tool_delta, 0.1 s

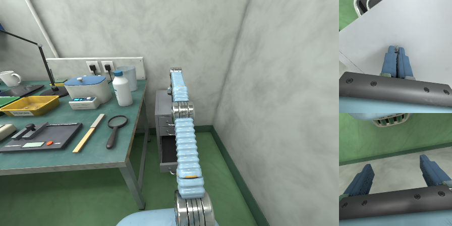R 338 221 -42, 0 100 0, -7 0 100, 94. L 38 432 717, 0 100 1, -81 -1 58, 7. Camera 1081, 0 58 81, 100 0 0

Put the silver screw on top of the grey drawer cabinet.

R500500500500500500500 L500501513501501500493
